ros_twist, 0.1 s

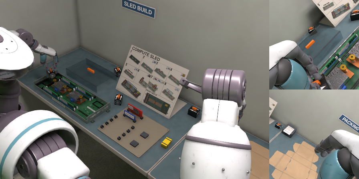R 429 -545 531, 0 0 -100, 100 0 0, 119, tips 21 -14 152, 30 130 154, 6 130 155. L 582 602 151, -2 1 -100, -95 31 3, 5, tips 21 -45 153, 33 -70 155, 8 -70 154. Base. Camera -206 -756 1133, 60 52 -60, 67 -75 2

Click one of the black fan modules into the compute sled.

right_twist: {linear: {x: 0.000, y: 0.000, z: 0.000}, angular: {x: 0.00, y: 0.00, z: 0.00}}
right_gripper: {position: 0.119}
right_thumb: {thumb_x: 0.000, thumb_y: 0.000, thumb_z: 0.000}
right_index: {index_x: 0.000, index_y: 0.000, index_z: 0.000}
right_middle: {middle_x: 0.000, middle_y: 0.000, middle_z: 0.000}
left_twist: {linear: {x: -0.098, y: 0.138, z: -0.029}, angular: {x: 0.03, y: -0.02, z: 0.69}}
left_gripper: {position: 0.000}
left_thumb: {thumb_x: 0.000, thumb_y: 0.000, thumb_z: 0.000}
left_index: {index_x: 0.000, index_y: 0.000, index_z: 0.000}
left_middle: {middle_x: 0.000, middle_y: 0.000, middle_z: 0.000}
cmd_vel: {linear: {x: 0.000, y: 0.000}, angular: {z: 0.00}}
